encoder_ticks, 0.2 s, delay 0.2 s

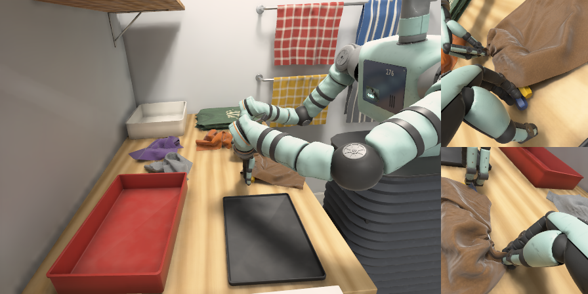R joints 28 28 -9 101 84 -92 25, 496 -159 798, -20 30 -93, 84 55 0, 0, tips 12 38 105, 17 46 106, 4 35 103. L joints 68 31 -57 80 106 -84 -18, 507 19 810, 3 17 -99, 12 98 17, 38, tips 13 -13 105, 18 -64 105, 3 -65 105. Torso joints 209. Base. Camera 619 715 1258, -4 -90 -43, -100 6 -5
2365,2369,1945,3195,3003,1001,2337,0,12,38,105,17,46,106,4,35,103,2826,2397,1395,2959,3259,1095,1838,38,13,-13,105,18,-64,105,3,-65,105,209,0,0,2048

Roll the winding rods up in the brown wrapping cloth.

2366,2370,1945,3194,3004,1000,2337,0,15,56,98,16,29,100,4,36,102,2825,2394,1392,2953,3255,1094,1837,40,13,-14,105,17,-66,105,3,-66,105,209,0,0,2048
